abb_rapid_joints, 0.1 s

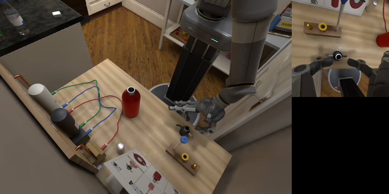R joints -14 54 33 128 93 -53 56, 426 227 129, 34 -17 -93, -3 -98 17, 39, tips 0 -33 158, 30 125 157, 0 30 160, -30 122 159. Torso joints 948. Camera 816 195 792, -46 -29 -84, -63 77 8
MoveAbsJ [-13.8,53.7,32.6,127.7,92.8,-53.3,56.1], vmax, fine, tool0;
g_MoveTo 39.1;
Set_thumb [0.0,-32.7,158.2];
Set_index [30.3,124.5,157.2];
Set_middle [0.0,29.8,160.4];
Set_ring [-30.3,122.1,159.4];
Set_torso [948.4];

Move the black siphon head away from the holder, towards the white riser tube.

MoveAbsJ [-12.4,46.6,35.8,130.8,100.0,-52.6,51.1], vmax, fine, tool0;
g_MoveTo 38.7;
Set_thumb [0.0,-32.3,158.2];
Set_index [30.3,124.4,157.3];
Set_middle [0.0,29.6,160.4];
Set_ring [-30.3,125.8,155.8];
Set_torso [947.4];
